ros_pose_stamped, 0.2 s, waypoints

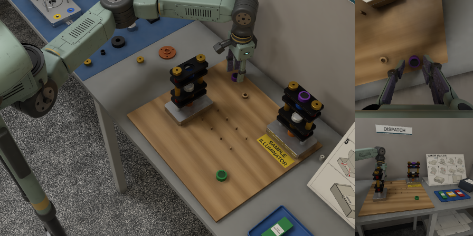R 813 -191 846, -1 0 -100, 37 93 0, 43. Base. Camera 35 -824 1909, 38 46 -80, 76 -65 -1
pose: {position: {x: 0.8134, y: -0.1913, z: 0.8460}, orientation: {x: -0.189, y: -0.982, z: 0.001, w: 0.003}}
gripper: {position: 0.0429}
base: {forward: 0.0000, left: 0.0000, turn_left: 0.000}

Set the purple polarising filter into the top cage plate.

pose: {position: {x: 0.8135, y: -0.1913, z: 0.8385}, orientation: {x: -0.188, y: -0.982, z: 0.003, w: -0.001}}
gripper: {position: 0.0029}
base: {forward: -0.0001, left: 0.0001, turn_left: 0.000}
